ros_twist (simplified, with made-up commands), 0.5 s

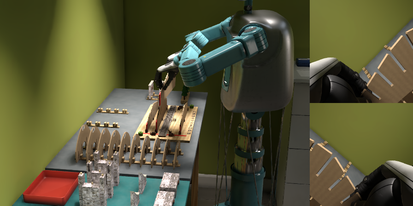R 386 -144 207, 14 -2 -99, 97 -19 14, 0, tips 16 39 124, 25 53 126, 6 54 125. L 426 57 201, 14 -2 -99, -97 19 -14, 0, tips 15 -39 124, 24 -54 125, 6 -54 125. Base. Camera 354 2172 817, 5 -95 -31, -100 -5 0

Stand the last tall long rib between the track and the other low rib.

right_twist: {linear: {x: 0.000, y: 0.001, z: 0.000}, angular: {x: 0.00, y: 0.00, z: 0.00}}
right_gripper: {position: 0.000}
right_thumb: {thumb_x: 0.000, thumb_y: 0.000, thumb_z: 0.000}
right_index: {index_x: 0.000, index_y: 0.000, index_z: 0.000}
right_middle: {middle_x: 0.000, middle_y: 0.000, middle_z: 0.000}
left_twist: {linear: {x: 0.000, y: 0.000, z: 0.000}, angular: {x: 0.00, y: 0.00, z: 0.00}}
left_gripper: {position: 0.000}
left_thumb: {thumb_x: 0.000, thumb_y: 0.000, thumb_z: 0.000}
left_index: {index_x: 0.000, index_y: 0.000, index_z: 0.000}
left_middle: {middle_x: 0.000, middle_y: 0.000, middle_z: 0.000}
cmd_vel: {linear: {x: -0.084, y: -0.030}, angular: {z: 0.156}}
